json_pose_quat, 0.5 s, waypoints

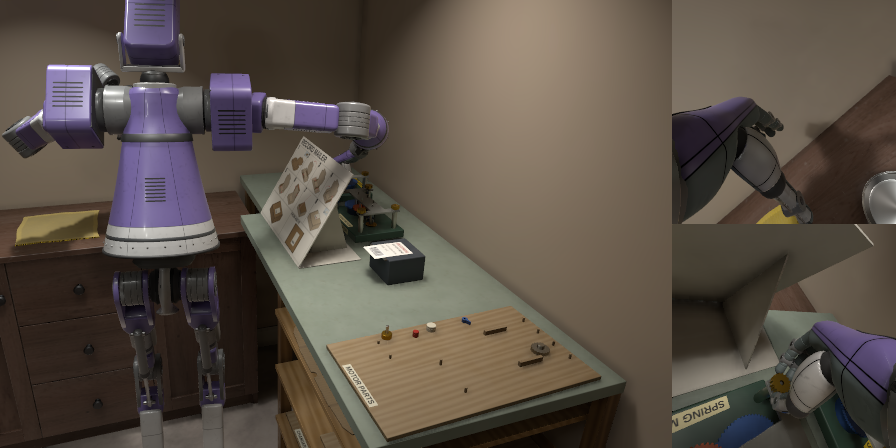R 277 -535 109, 0 0 -100, 62 79 0, 23, tips 14 29 124, 24 68 125, 6 66 124, -10 42 56. L 495 175 245, 0 0 -100, -100 0 0, 96, tips 15 12 123, 21 -106 124, 4 -106 125, -13 -107 122. Base. Camera -1440 -176 725, 90 -19 -39, -19 -98 4
{"right": {"position": [0.277, -0.535, 0.109], "rotation": [0.002, 0.327, 0.945, -0.001], "gripper": 0.023, "thumb": [0.014, 0.029, 0.124], "index": [0.024, 0.068, 0.125], "middle": [0.006, 0.066, 0.124], "ring": [-0.010, 0.042, 0.056]}, "left": {"position": [0.495, 0.175, 0.245], "rotation": [0.000, -0.707, 0.707, 0.000], "gripper": 0.096, "thumb": [0.015, 0.012, 0.123], "index": [0.021, -0.106, 0.124], "middle": [0.004, -0.106, 0.125], "ring": [-0.013, -0.107, 0.122]}, "base": [0.000, 0.000, 0.000]}

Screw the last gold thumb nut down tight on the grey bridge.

{"right": {"position": [0.277, -0.534, 0.109], "rotation": [0.000, -0.191, 0.982, -0.002], "gripper": 0.021, "thumb": [0.014, 0.029, 0.123], "index": [0.024, 0.066, 0.125], "middle": [0.006, 0.064, 0.124], "ring": [-0.010, 0.044, 0.056]}, "left": {"position": [0.496, 0.175, 0.245]}}
